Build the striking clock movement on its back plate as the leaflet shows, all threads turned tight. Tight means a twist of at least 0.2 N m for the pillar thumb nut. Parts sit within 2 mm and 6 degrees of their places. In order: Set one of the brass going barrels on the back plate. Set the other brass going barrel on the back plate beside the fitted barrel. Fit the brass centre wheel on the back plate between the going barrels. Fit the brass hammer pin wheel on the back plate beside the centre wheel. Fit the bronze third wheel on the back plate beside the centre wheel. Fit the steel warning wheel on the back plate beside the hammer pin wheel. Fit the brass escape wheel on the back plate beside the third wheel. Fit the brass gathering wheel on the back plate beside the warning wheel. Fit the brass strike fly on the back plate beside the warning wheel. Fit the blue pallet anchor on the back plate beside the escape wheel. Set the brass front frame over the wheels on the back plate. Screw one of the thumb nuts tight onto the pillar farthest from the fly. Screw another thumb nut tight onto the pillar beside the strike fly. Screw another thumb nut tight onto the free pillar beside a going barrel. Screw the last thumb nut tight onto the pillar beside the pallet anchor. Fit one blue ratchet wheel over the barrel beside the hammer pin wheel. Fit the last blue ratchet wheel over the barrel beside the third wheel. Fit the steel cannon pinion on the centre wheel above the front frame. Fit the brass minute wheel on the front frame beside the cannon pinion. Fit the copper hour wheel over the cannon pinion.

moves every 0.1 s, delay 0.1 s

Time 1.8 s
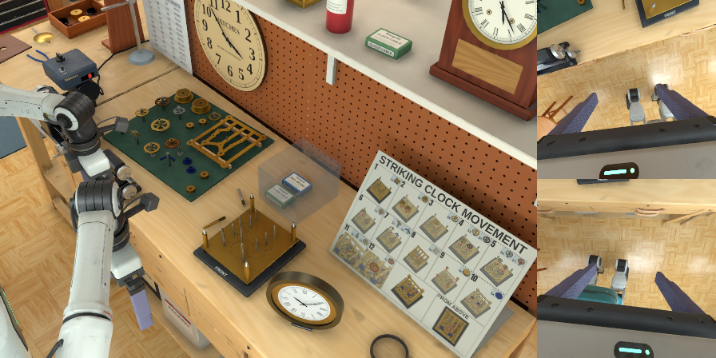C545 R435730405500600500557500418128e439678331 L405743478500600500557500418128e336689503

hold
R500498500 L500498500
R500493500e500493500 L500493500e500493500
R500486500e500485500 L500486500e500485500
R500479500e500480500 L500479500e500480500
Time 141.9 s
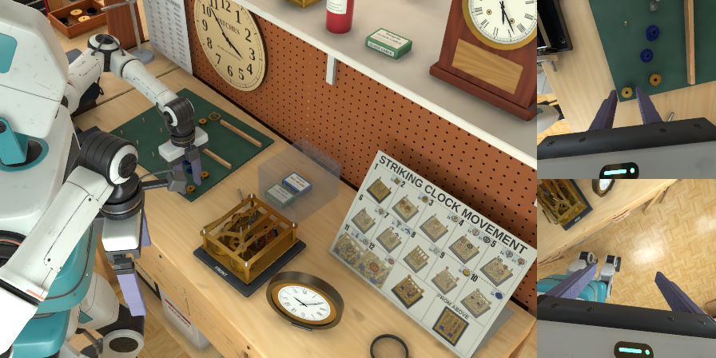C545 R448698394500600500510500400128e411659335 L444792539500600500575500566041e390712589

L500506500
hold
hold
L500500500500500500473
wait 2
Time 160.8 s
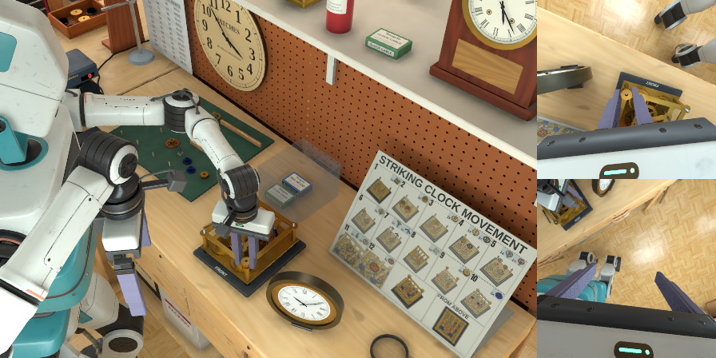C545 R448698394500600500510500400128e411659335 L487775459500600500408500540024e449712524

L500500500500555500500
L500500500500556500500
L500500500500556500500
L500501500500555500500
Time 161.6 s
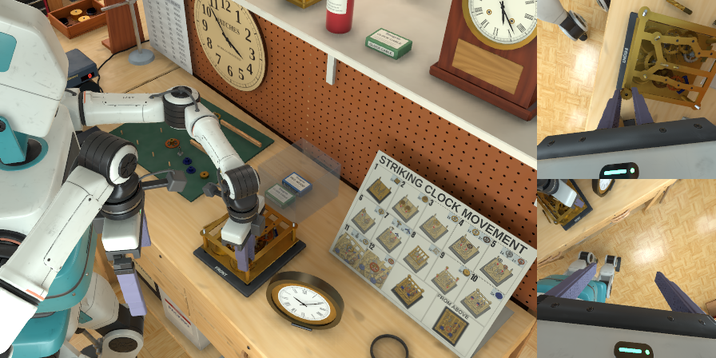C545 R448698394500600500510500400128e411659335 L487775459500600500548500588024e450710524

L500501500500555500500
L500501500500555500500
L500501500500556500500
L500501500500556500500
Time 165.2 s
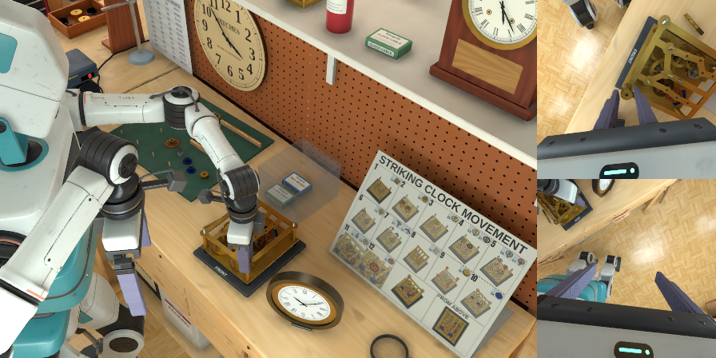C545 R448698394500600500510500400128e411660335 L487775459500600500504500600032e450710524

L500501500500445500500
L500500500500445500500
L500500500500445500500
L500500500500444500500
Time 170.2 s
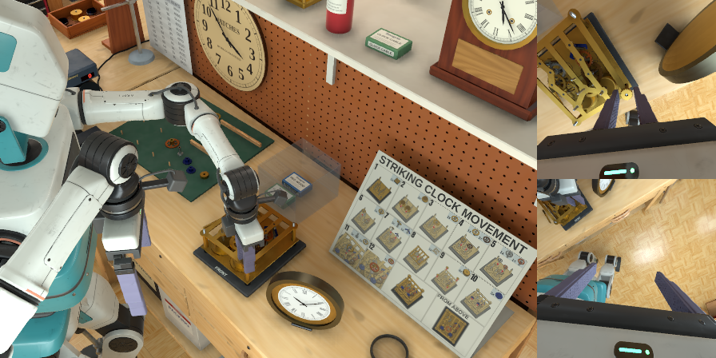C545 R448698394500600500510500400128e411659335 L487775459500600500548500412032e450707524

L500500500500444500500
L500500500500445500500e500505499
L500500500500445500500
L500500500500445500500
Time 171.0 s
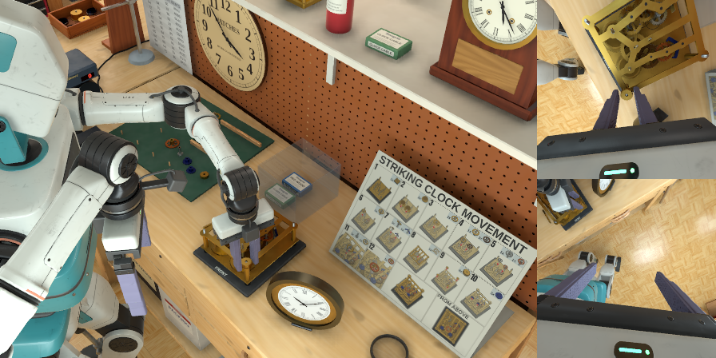C545 R448698394500600500510500400128e411659335 L487775459500600500583500556032e450709524

L500500499500445500500
L500500500500445500500
L500501500500445500500
L500500500500445499500
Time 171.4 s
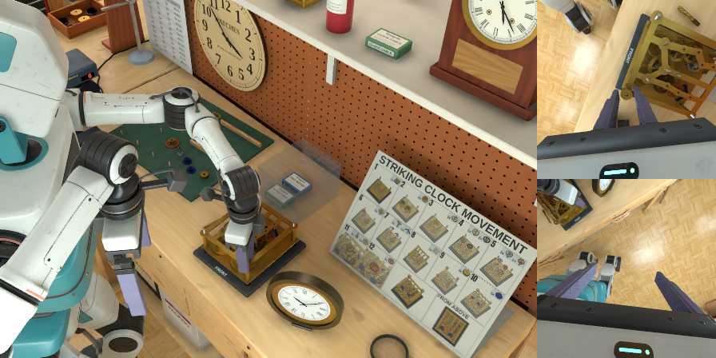C545 R448698394500600500510500400128e411659335 L487775459500600500515500599032e450710524

L500500500500444499500
L500500500500444500500
L500500500500445500500
L500500500500445500500
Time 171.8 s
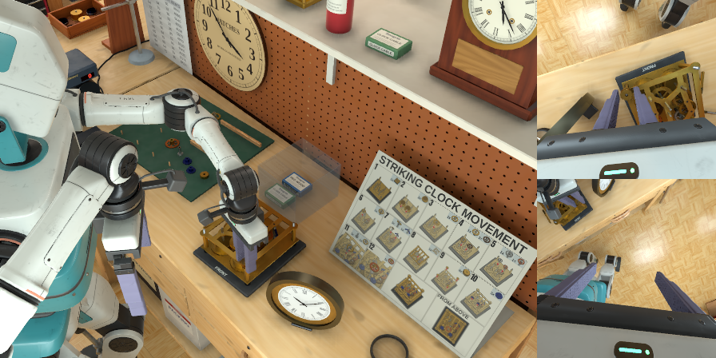C545 R448698394500600500510500400128e411659335 L487775459500600500436500577032e449711524

L500500500500445500477
L500500500500445500500
L500500500500448500500
L499500500500467500500
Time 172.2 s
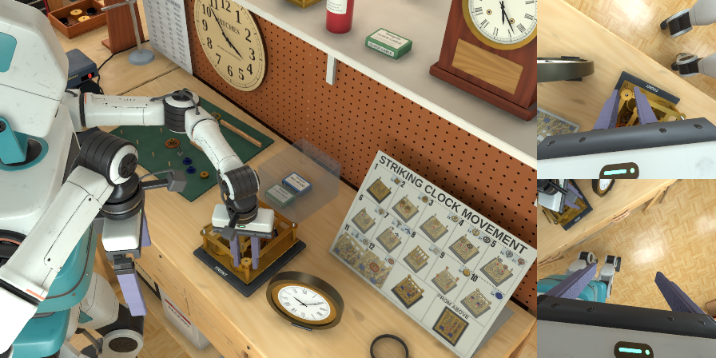C545 R448698394500600500510500400128e411659335 L487775459500600500400500505032e449713524

L500500500
hold
hold
hold
hold
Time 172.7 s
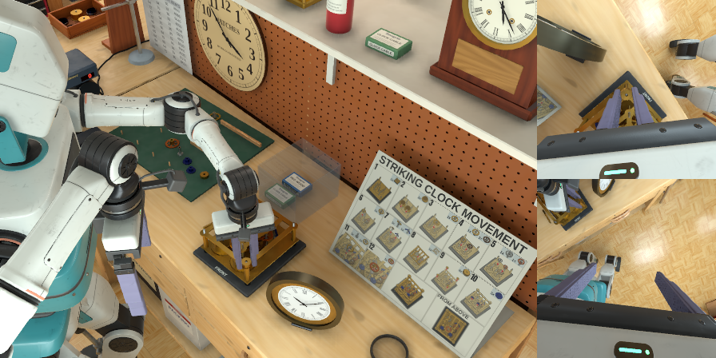C545 R448698394500600500510500400128e411659335 L487775459500600500403500476024e449713524

L500500500500523501500
L500500500500546501500
L500500500500555500500
L500500500500555500500
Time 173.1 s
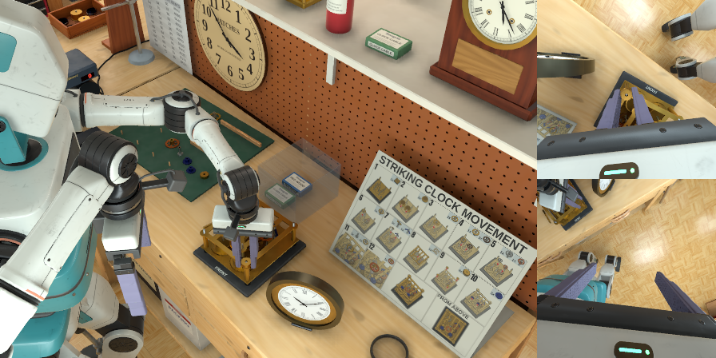C545 R448698394500600500510500400128e411659335 L487775459500600500402500520024e449713524

L500500500500555500500
L500500500500555500500
L500500500500556500500
L500500500500556500500
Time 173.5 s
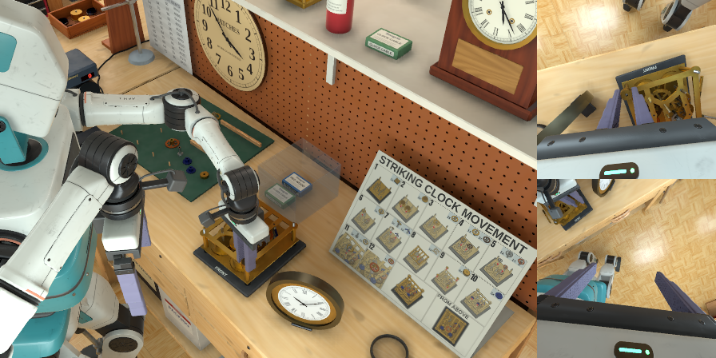C545 R448698394500600500510500400128e411659335 L487775459500600500449500586024e449711524

L500500500500555500500
L500500500500555500500
L500500500500556500500
L500500500500556500500
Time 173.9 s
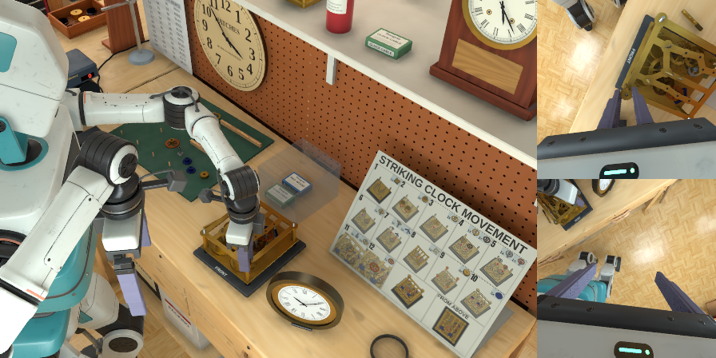C545 R448698394500600500510500400128e411659335 L487776459500600500529500596024e450710524

L500500500500555500500
L500500500500555500500
L500500500500555500500
L500500500500555500500
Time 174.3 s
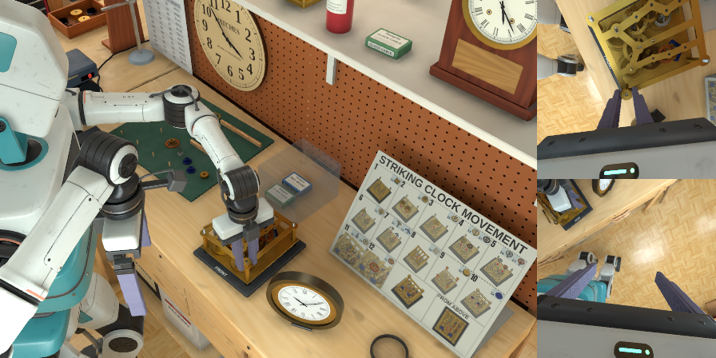C545 R448698394500600500510500400128e411659335 L487776459500600500590500543024e450709524

L500500500500556500500
L500500500500556500500
L500500500500555500500
L500500500500553500500
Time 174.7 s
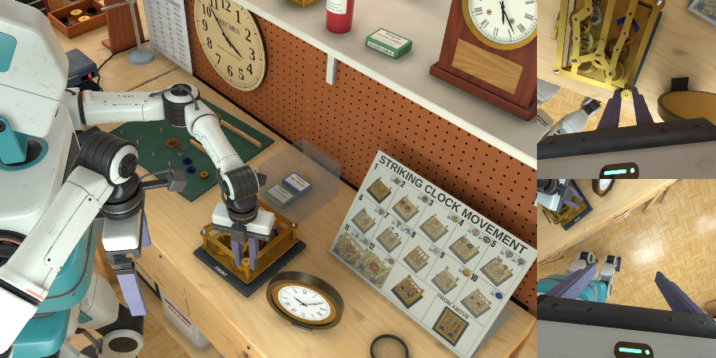C545 R448698394500600500510500400128e411659335 L487776459500600500593500462024e450708524

L500500500500541500500
L500500500500527500500
L500500500500520500500
L500500500500519500500
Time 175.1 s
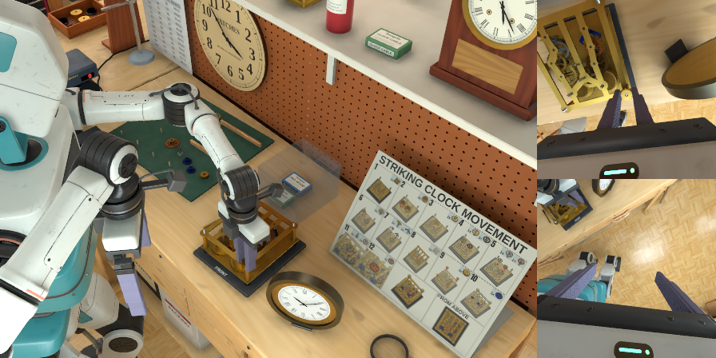C545 R448698394500600500510500400128e411659335 L487776459500600500560500420024e450708524

L500500500500495500500
hold
hold
L500500500500499500500
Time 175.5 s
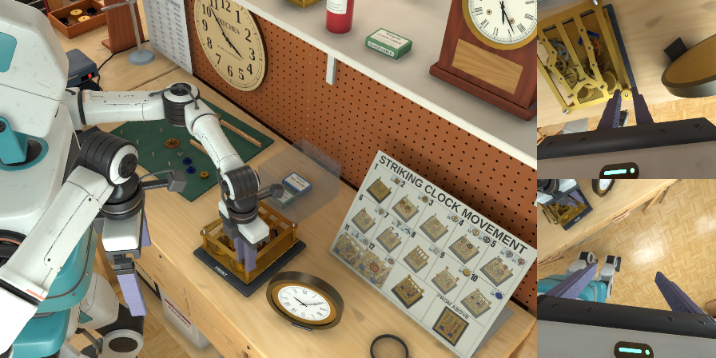C545 R448698394500600500510500400128e411659335 L487776459500600500561500421024e450707524

hold
L500500500500501500500
L500499500500507500500
L500499500500515500500
L500500500500497500500
L500500500500490500500
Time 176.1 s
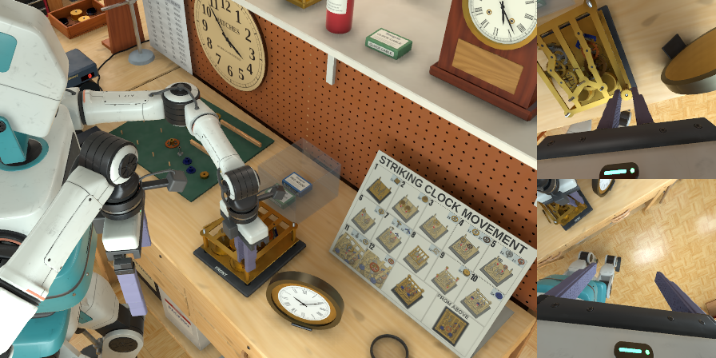C545 R448698394500600500510500400128e411659335 L487776459500600500553500415024e450707524

hold
hold
hold
L500500500500504500500
L500499500500510500500
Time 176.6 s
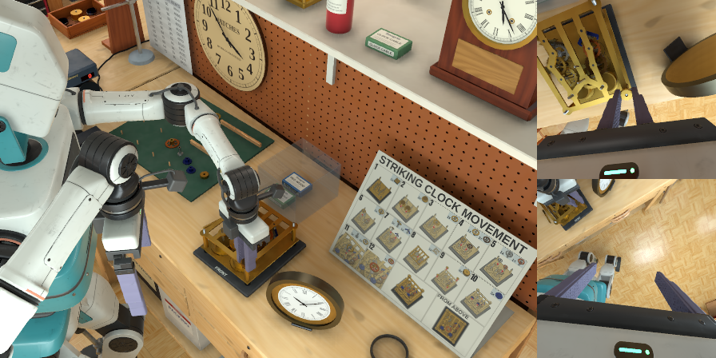C545 R448698394500600500510500400128e411659335 L487776459500600500560500420024e450707524

L500499500500524500500
L500499499500535500500
L500499500500526500500
L500500500
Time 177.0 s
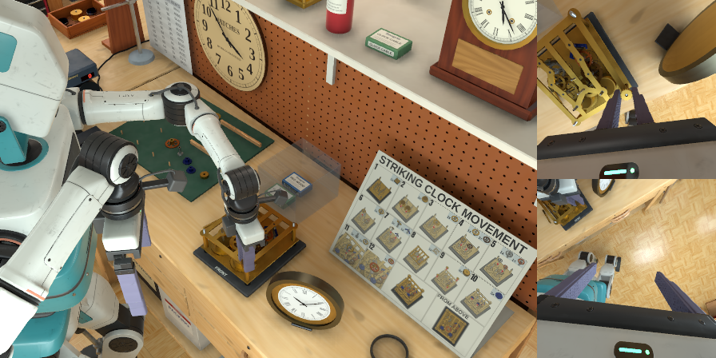C545 R448698394500600500510500400128e411659335 L487775459500600500532500405025e450707524

hold
hold
L500500500500500500510
L500500500500500500507
hold
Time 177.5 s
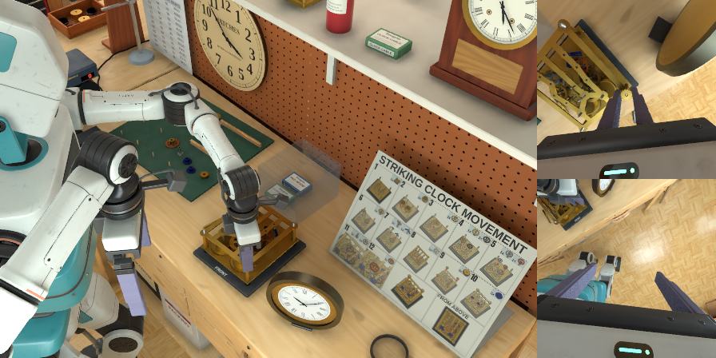C545 R448698394500600500510500400128e411659335 L487775459500600500524500403024e450707524

hold
hold
hold
hold
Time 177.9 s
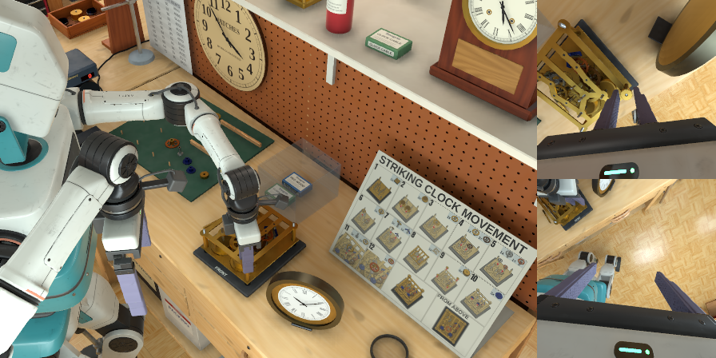C545 R448698394500600500510500400128e411659335 L487775459500600500524500403031e450707524

hold
L500489500
L499478503500500500510
L494476516
L488482532500497500500
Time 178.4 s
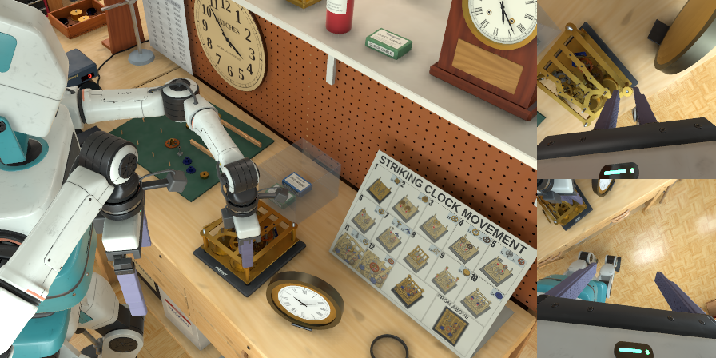C545 R448698394500600500510500400128e411659335 L486769460500600500524500403032e450705525

L484489546500484500500
L482495552500470500500
L480499554500461501500
L480500554500458501500
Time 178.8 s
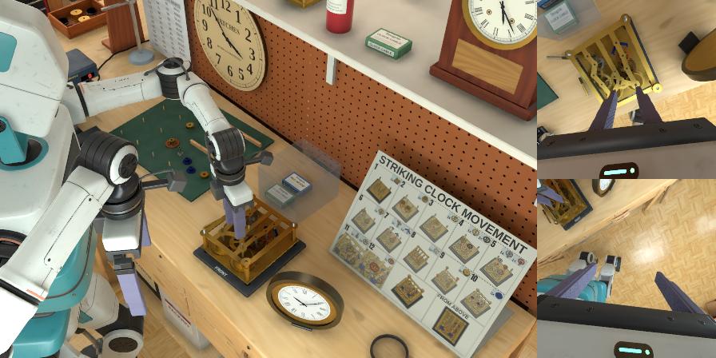C545 R448698394500600500510500400128e411659335 L479765480501600500552499414041e445702543

L480501555500457501500
L480502555500456501500
L480503555500456502500
L481504554501457501500
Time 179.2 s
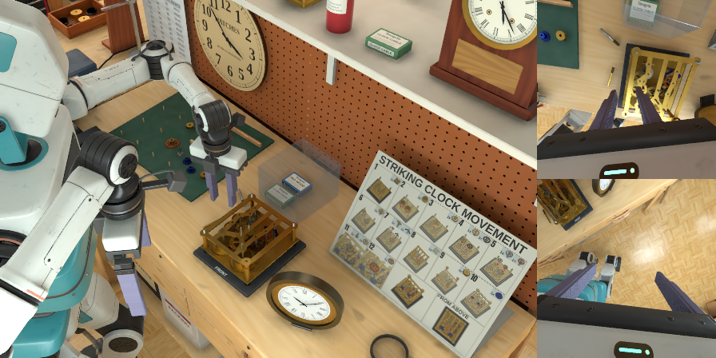C545 R448698394500600500510500400128e411659335 L471766503501600499593499463041e431703565

L481505554501457501500
L480508553500457501500
L481511553500458501500
L482514552501458501500
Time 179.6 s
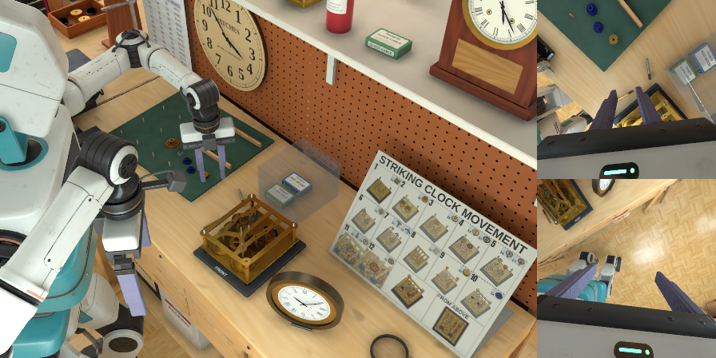C545 R448698394500600500510500400128e411659335 L462768527500600499596500527041e413705580

L482520550501457500500
L483526546500458500500
L487531536500464500500
L492533525501471500500
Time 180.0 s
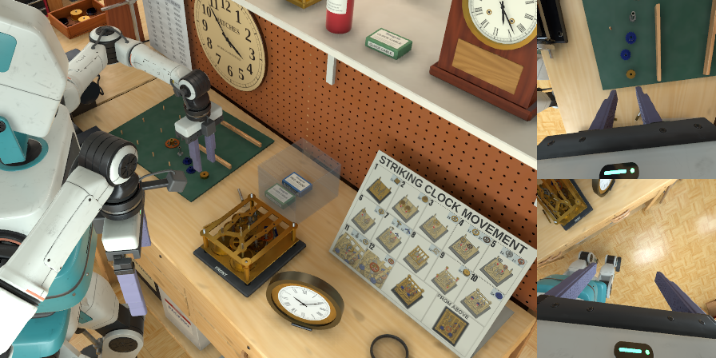C545 R448698394500600500510500400128e411659335 L455778548500600499561500579041e393707588

L495530514501484500500e492501502
L498523506500495500500
L500512502
hold
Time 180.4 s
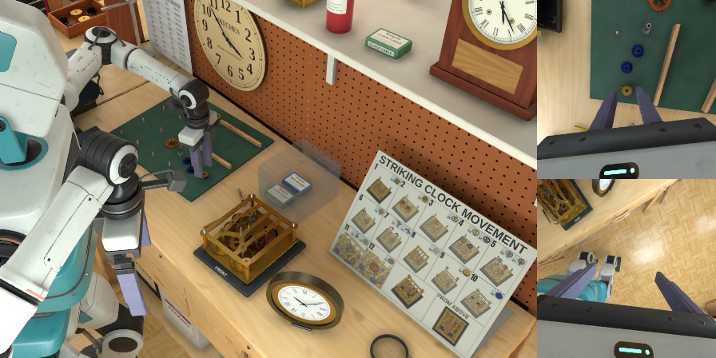C545 R448698394500600500510500400128e411659335 L453790553500600500544500590041e389708589

hold
hold
hold
L501505500
L501511500
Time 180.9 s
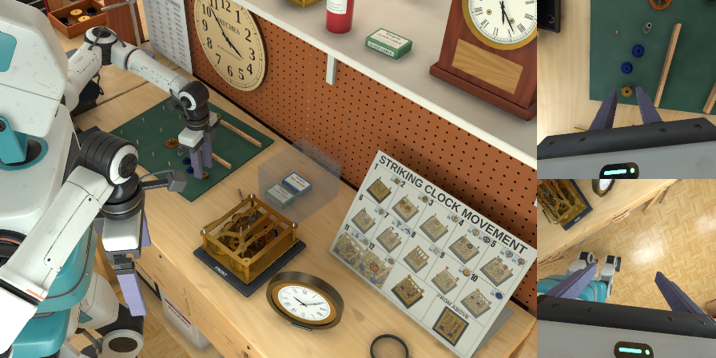C545 R448698394500600500510500400128e411659335 L453790553500600500544500590041e389708589

L500512500
L500509500
L500505500
hold
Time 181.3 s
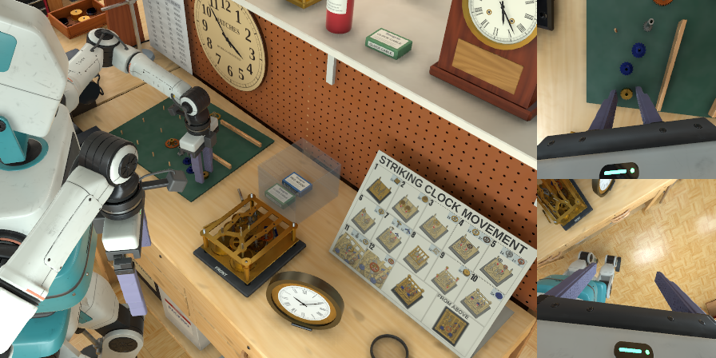C545 R448698394500600500510500400128e411659335 L453795553500600500544500590041e389709589

hold
L500500501500500500473
hold
L500500500
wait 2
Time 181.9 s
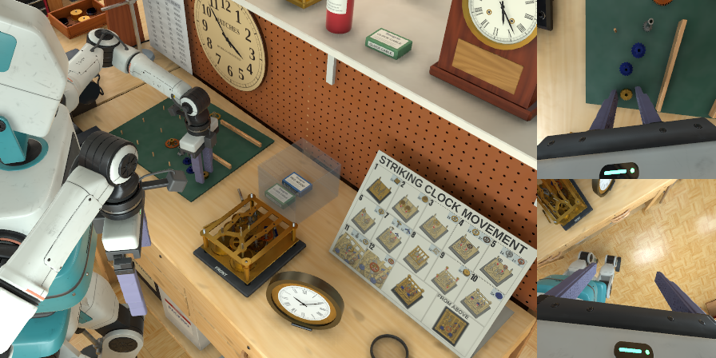C545 R448698394500600500510500400128e411659335 L453795553500600500544500590028e389709589

hold
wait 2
L501488499
L502475498500498500500
L505468495500489500500
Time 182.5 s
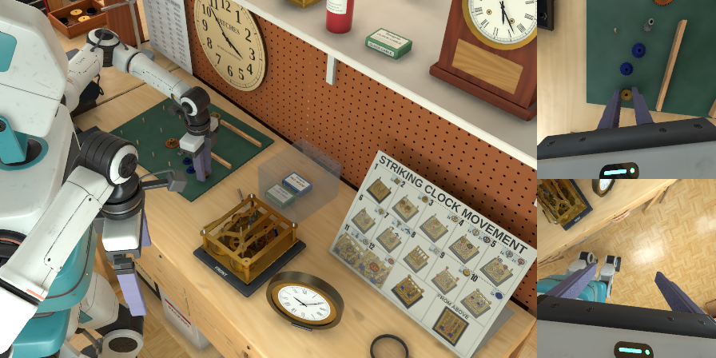C545 R448698394500600500510500400128e411659335 L453793553500600500544500590024e389709589

L508467491500478500500
L512470486500466501500
L515475484500458501500
L517481481500455500500
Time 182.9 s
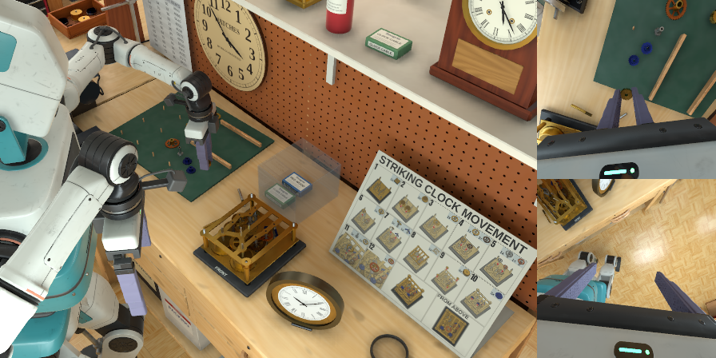C545 R448698394500600500510500400128e411659335 L457779549500600500514500599024e393707589

L519484479500454500500e527494491
L520487478500454500500
L521488478501454500500
L521491477500454499500
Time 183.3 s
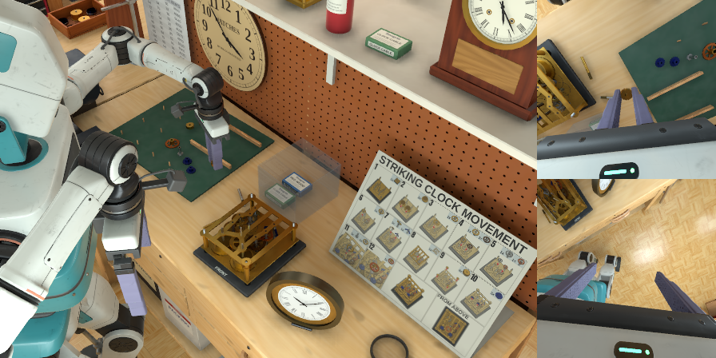C545 R448698394500600500510500400128e411659335 L465772541500600500448500586024e404705585

L521493477500454499500
L521494477500454499500
L522495476500454500500
L522497476500454500500
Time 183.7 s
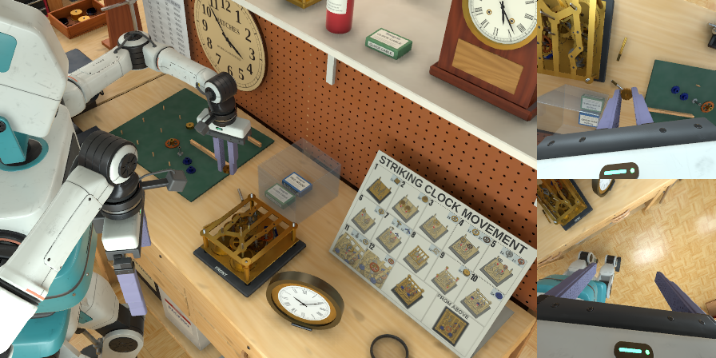C545 R448698394500600500510500400128e411659335 L474768531500600500406500533024e416705578

L523498476500456499500e526495479
L525498474500468499500e525496477
L524500473500482499500e525499475
L516507481500491500500
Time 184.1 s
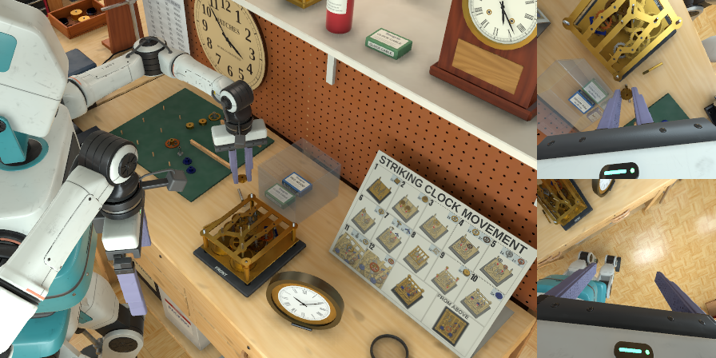C545 R448698394500600500510500400128e411659335 L484767520500600500404500473024e427704569

L508511492500495499500
L502509499
hold
L500500500
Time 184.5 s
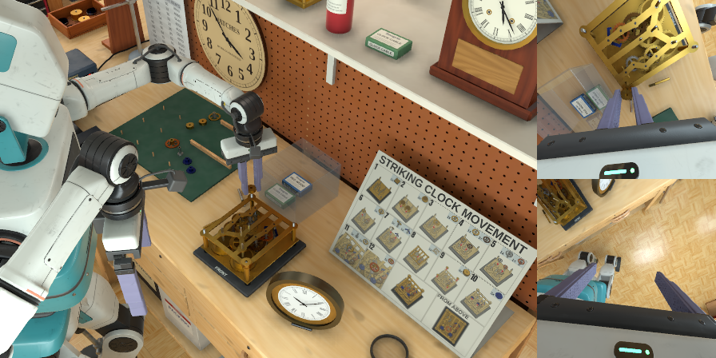C545 R448698394500600500510500400128e411659335 L489771515500600500407501464024e432705564

hold
L500500500500499501500
L500501500
L500502500
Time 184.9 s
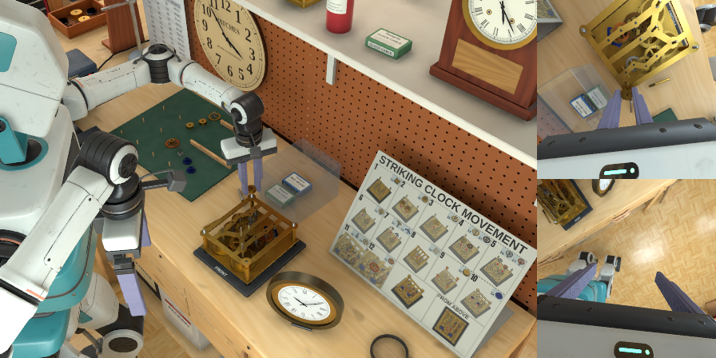C545 R448698394500600500510500400128e411659335 L489771515500600500407500464024e432705564

L500504500
L500505500
L500505500
L500505500
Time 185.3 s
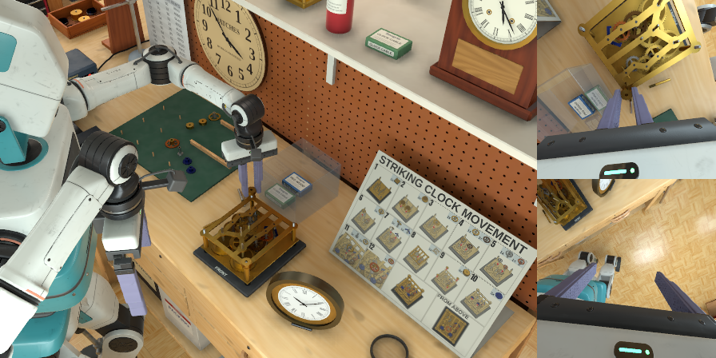C545 R448698394500600500510500400128e411659335 L489772515500600500407500464024e432706564

L500505500
L500504500
hold
L499500500
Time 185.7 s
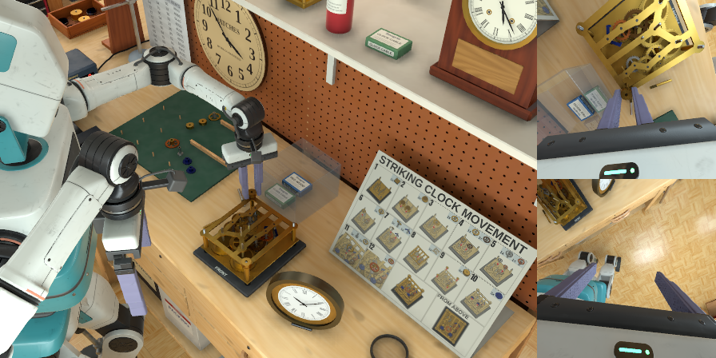C545 R448698394500600500510500400128e411659335 L489774515500600500407500464024e432707564

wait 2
L500500500
L500501500500504500500
L500501500500523500500
L500501500500542500500
L500501500500551500500
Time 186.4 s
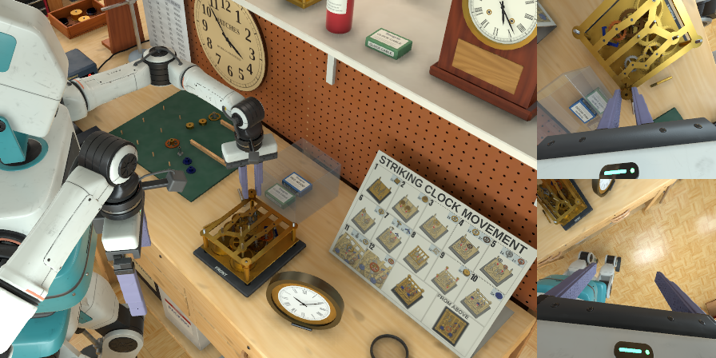C545 R448698394500600500510500400128e411659335 L489774515500600500403500478024e432707564

L500501500500553500500
L500501500500554500500
L500501500500554501500
L500501500500554501500
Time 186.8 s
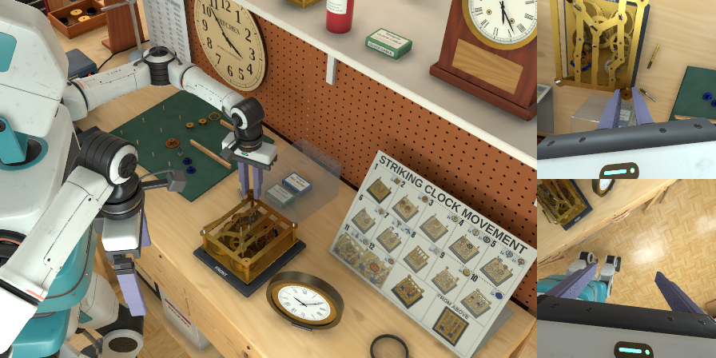C545 R448698394500600500510500400128e411659335 L489774515500600500415500553024e432707564

L500501500500554500500
L500501500500553500500
L500501500500553500500e500497500
L500500500500554501500
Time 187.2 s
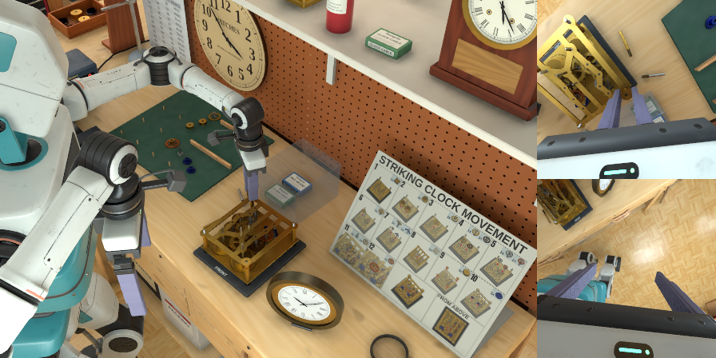C545 R448698394500600500510500400128e411659335 L489774515500600500479500598024e432707564

L500500500500554501500
L500500499500553500500
L500500499499553500500
L500500499499554501500
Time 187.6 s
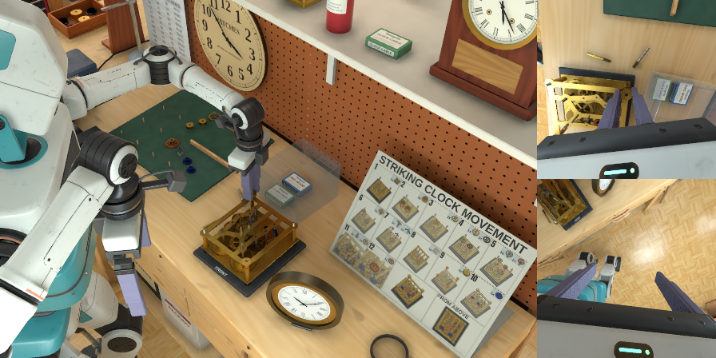C545 R448698394500600500510500400128e411659335 L489774515500600500556500583024e432706564

L500500499500554500500
L500500499500554500500
L500500499500554501500
L500500499500553501500
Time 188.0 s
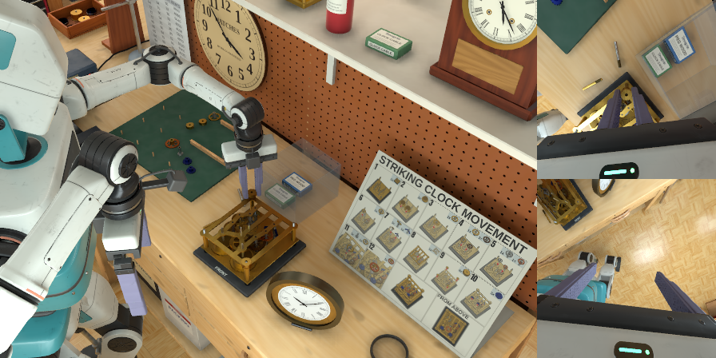C545 R448698394500600500510500400128e411659335 L489774515500600500599500516024e432706564

L500500499499553501500
L500500499499554501500
L500500499500554500500
L500500499500554500500
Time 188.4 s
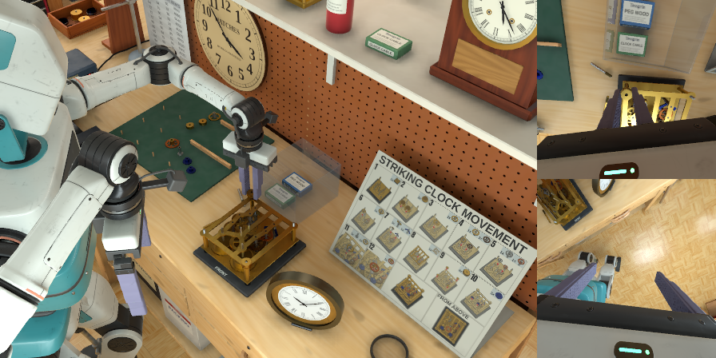C545 R448698394500600500510500400128e411659335 L489774515500600500580500440024e432706564

L500500499500554501500
L500500499500553501500e500497500
L500500499500553500510
L500500500500554500509
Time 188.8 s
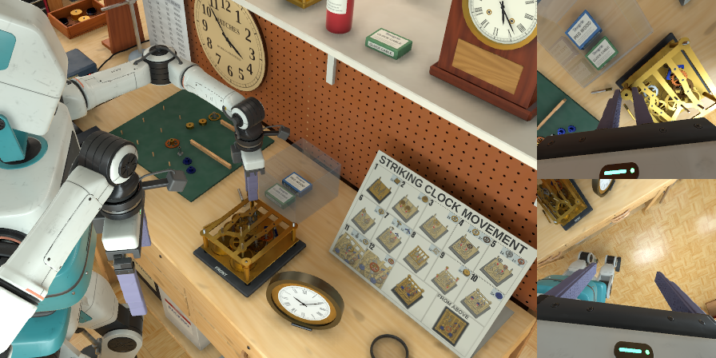C545 R448698394500600500510500400128e411659335 L489774515500600500513500401024e432706564

L500500500500547500500
L500499500500508500500
L500499500500467500500
L500499500500448500500
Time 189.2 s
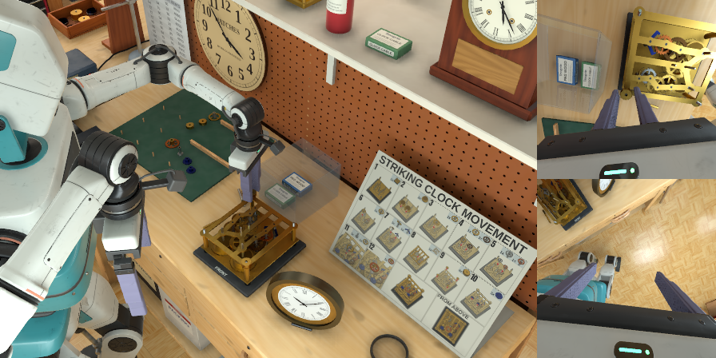C545 R448698394500600500510500400128e411659335 L489774515500600500461500408033e432706564

Re500500501 L500500500500445500500e501498499
L500500500500444500500
L500500500500444500500
L500500500500445500500
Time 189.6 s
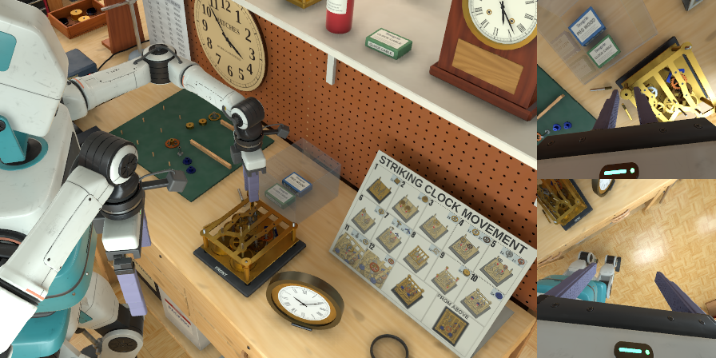C545 R448698394500600500510500400128e411659335 L489774515500600500539500408033e432705564

L500500500500445500500
L500500500500445500500
L500500500500445500500
L500500500500444500500e500499500
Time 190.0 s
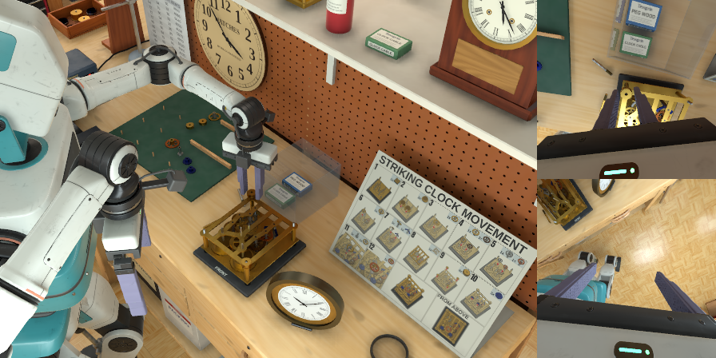C545 R448698394500600500510500400128e411659335 L489774515500600500594500467033e432706564

L500500500500444500500
L500500500500445499500
L500501500500445500500
L500500500500445500500
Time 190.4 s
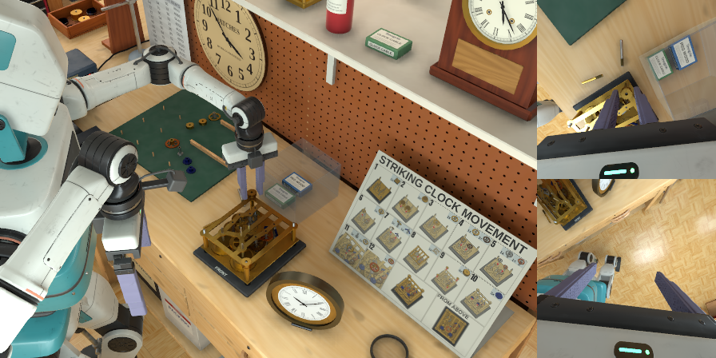C545 R448698394500600500510500400128e411659335 L489774514500600500588500548033e432706564

L500500500500445500500e501496500
L500500500501444500500
L500499500501444500500
L500499500500445499500
